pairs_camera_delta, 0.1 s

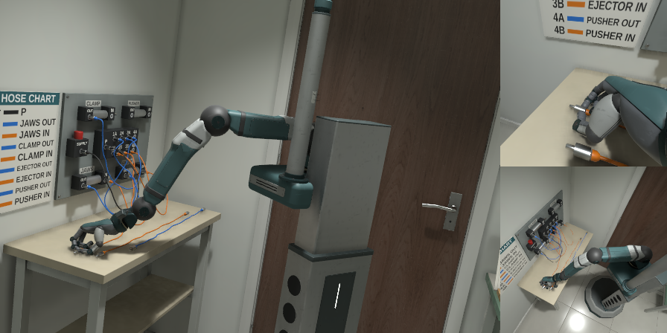R -521 266 1528, -40 83 -38, -90 -27 35, 0, tips 18 34 106, 19 56 108, 6 36 73. Base. Camera 602, 15 -97 -18

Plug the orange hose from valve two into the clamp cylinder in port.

position x=+4 y=-2 z=+0 rotation rx=+0.0 ry=+0.1 rz=-0.1 thumb thumb_x=+1 thumb_y=+14 thumb_z=-7 index index_x=+3 index_y=-14 index_z=-8 middle middle_x=+0 middle_y=+0 middle_z=+1 | base forward=+0 left=+0 turn_left=+0.0
